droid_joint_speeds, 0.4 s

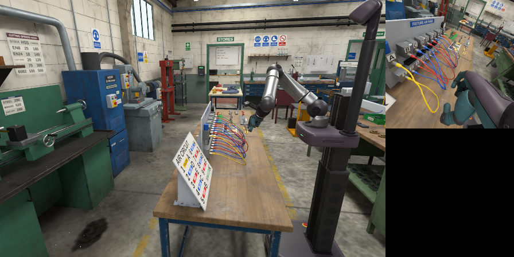R joints 26 52 74 113 99 -97 -5, 473 68 284, 30 -1 -95, -1 -100 0, 25, tips 17 19 107, 16 74 107, 7 43 74, -10 40 66, -22 39 60. Torso joints 881. Base. Camera 631 1364 709, 14 -94 -31, -99 -15 -2

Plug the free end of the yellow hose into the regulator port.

[-0.10, -0.25, 0.14, 0.25, 0.37, 0.02, 0.27, 0.74, 0.000, 0.000, 0.000, 0.000, 0.000, 0.000, 0.000, 0.000, 0.000, 0.000, 0.000, 0.000, 0.000, 0.000, 0.000, -0.001, 0.000, 0.000, 0.000]
